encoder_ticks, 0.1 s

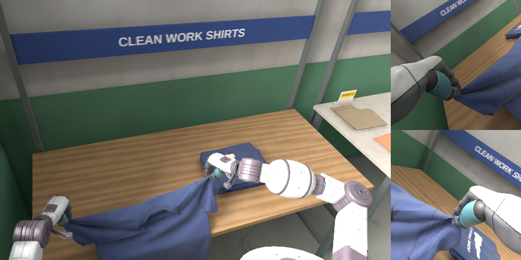R joints 124 48 -72 120 51 -72 57, 771 -74 235, 32 9 -94, 90 28 33, 0, tips 20 52 154, 29 68 156, 6 63 154. L joints 89 88 -40 105 93 -45 -1, 736 522 214, 33 -11 -94, -90 28 -34, 0, tips 21 -49 154, 30 -63 155, 6 -63 155. Torso joints 282. Base. Camera -107 403 1262, 72 -32 -62, -34 -94 8
3460,2595,1230,3415,2629,1229,2692,0,20,52,154,29,68,156,6,63,154,3055,3055,1591,3248,3110,1535,2042,0,21,-49,154,30,-63,155,6,-63,155,282,0,0,2048

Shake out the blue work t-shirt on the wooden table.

3440,2577,1223,3373,2603,1248,2683,0,25,85,139,28,43,145,7,54,149,3054,3007,1592,3218,3057,1528,2057,0,25,-81,139,28,-42,145,7,-52,149,282,0,0,2048
